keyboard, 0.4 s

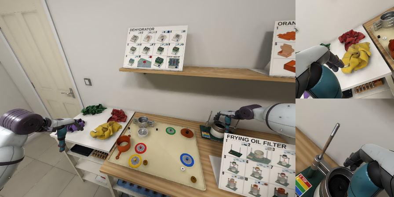R 595 558 607, 0 100 5, 2 -5 100, 115, tips 21 -10 153, 34 126 155, 9 126 154. L -443 472 404, 0 100 0, -7 0 -100, 119, tips 21 14 152, 30 -130 154, 6 -130 154. Base. Camera 683, 0 47 88, 100 0 0

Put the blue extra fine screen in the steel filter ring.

R> a2 r47 s1 x8 thumb 0 5 0 index 0 -5 0 middle 0 -6 0
